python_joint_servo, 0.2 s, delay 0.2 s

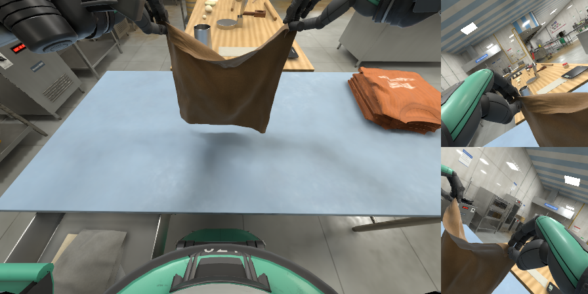R joints 65 74 -40 118 102 -30 -2, 529 -155 1166, 41 56 -72, 59 44 68, 0, tips 17 45 121, 21 59 125, 4 59 124, -13 55 122, -28 57 109. L joints 91 68 -67 134 33 -57 71, 531 127 1162, 63 -24 -74, -74 12 -67, 0, tips 16 -43 122, 21 -58 125, 4 -56 124, -13 -53 122, -27 -55 109. Torso joints 238. Base. Head 0 48. Camera 133 0 1277, 57 0 -82, 0 -100 0
right.servo_j([1.137, 1.290, -0.703, 2.057, 1.776, -0.530, -0.027])
right.gripper.move(0.000)
right.move_thumb(0.017, 0.045, 0.121)
right.move_index(0.021, 0.059, 0.125)
right.move_middle(0.004, 0.059, 0.124)
right.move_ring(-0.013, 0.055, 0.122)
right.move_little(-0.028, 0.057, 0.109)
left.servo_j([1.590, 1.181, -1.173, 2.336, 0.579, -0.987, 1.244])
left.gripper.move(0.000)
left.move_thumb(0.016, -0.043, 0.122)
left.move_index(0.021, -0.058, 0.125)
left.move_middle(0.004, -0.056, 0.124)
left.move_ring(-0.013, -0.053, 0.122)
left.move_little(-0.027, -0.055, 0.109)
torso.move(0.238)
base.move(0.000, 0.000, 0.000)
head.move(0.000, 0.838)

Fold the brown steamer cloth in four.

right.servo_j([0.962, 1.191, -0.569, 2.010, 1.704, -0.591, -0.048])
right.move_thumb(0.016, 0.051, 0.119)
right.move_index(0.021, 0.052, 0.122)
right.move_middle(0.004, 0.057, 0.123)
left.servo_j([1.305, 1.110, -0.962, 2.295, 0.534, -1.006, 1.152])
left.move_thumb(0.016, -0.052, 0.118)
left.move_index(0.020, -0.049, 0.122)
left.move_middle(0.004, -0.054, 0.123)
torso.move(0.280)
